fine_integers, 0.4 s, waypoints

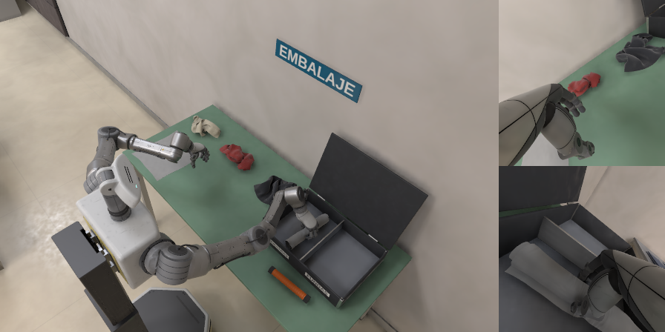R 771 -316 47, 0 1 -100, -2 -100 -1, 29, tips 14 23 135, 26 68 136, 7 68 135, -11 66 132. L 592 301 184, -8 0 -100, -99 -8 8, 59, tips 12 -13 134, 25 -88 135, 7 -88 135, -12 -89 132. Base. Camera -128 -791 1603, 47 47 -75, 73 -69 2
77138,-31558,4671,-31363,236,63,2853,1400,2315,13475,2566,6806,13604,653,6771,13529,-1127,6647,13217,59155,30106,18393,22632,-20903,-932,5921,1241,-1306,13417,2462,-8845,13532,654,-8850,13526,-1171,-8878,13150,0,0,0

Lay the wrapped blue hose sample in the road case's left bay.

77196,-31542,3625,-31358,237,41,1378,1675,5260,12675,2336,5256,13086,619,5970,13229,-1118,6128,13047,59150,30109,18396,22632,-20903,-931,5955,1251,-1277,13418,2460,-8864,13533,651,-8856,13521,-1168,-8897,13152,-9,0,0
